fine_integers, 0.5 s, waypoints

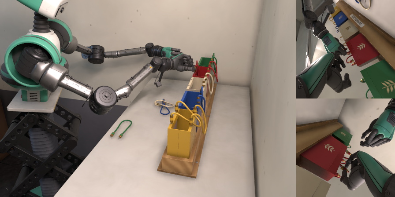R 746 5 197, 94 -31 -11, 31 95 -3, 0, tips 19 35 107, 19 56 108, 6 45 63, -10 43 56, -22 42 50. L 728 145 203, 98 -18 -5, 18 98 -7, 10, tips 17 -29 107, 17 -65 108, 6 -43 74, -10 -40 66, -21 -39 60. Base. Camera 344 -1263 641, 11 90 -42, 99 -13 -1
74591,457,19720,2422,16706,-2593,43,1916,3490,10745,1935,5566,10763,647,4502,6287,-982,4322,5579,-2195,4220,5049,72763,14546,20310,924,16245,-1911,1039,1727,-2878,10671,1746,-6497,10791,626,-4337,7427,-958,-4049,6584,-2118,-3885,5970,0,0,0

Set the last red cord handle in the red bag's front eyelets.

74601,469,19292,2431,16729,-2600,32,2010,4892,10044,2160,4159,9748,649,4427,6308,-997,4303,5568,-2161,4222,5040,72832,14557,20265,923,16251,-1913,1026,1718,-2887,10676,1743,-6479,10781,623,-4351,7454,-962,-4015,6551,-2063,-3896,5924,5,16,4
